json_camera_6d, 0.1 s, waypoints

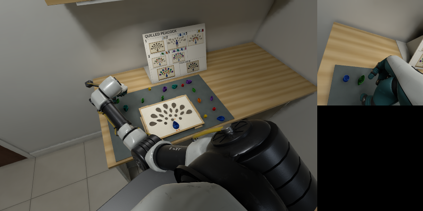R -232 -39 816, -17 61 77, 8 -77 63, 22, tips 15 21 124, 15 72 125, 6 43 74, -10 40 66, -22 39 60. Base. Head -40 52. Camera 700, 1 -60 -80
{"arm": {"position": [-0.232, -0.039, 0.816], "rotation": [-0.982, -0.171, -0.085, 0.079, -0.771, 0.632], "gripper": 0.022, "thumb": [0.015, 0.021, 0.124], "index": [0.015, 0.072, 0.125], "middle": [0.006, 0.043, 0.074], "ring": [-0.010, 0.040, 0.066], "little": [-0.022, 0.039, 0.060]}, "base": [0.000, 0.000, 0.000], "head": [-0.706, 0.909]}

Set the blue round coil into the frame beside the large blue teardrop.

{"arm": {"position": [-0.273, -0.041, 0.834], "rotation": [-0.981, -0.055, -0.184, -0.069, -0.793, 0.605], "gripper": 0.022, "thumb": [0.015, 0.021, 0.124], "index": [0.015, 0.072, 0.125], "middle": [0.006, 0.044, 0.074], "ring": [-0.010, 0.040, 0.066], "little": [-0.021, 0.039, 0.060]}, "base": [0.000, 0.000, 0.001], "head": [-0.700, 0.908]}
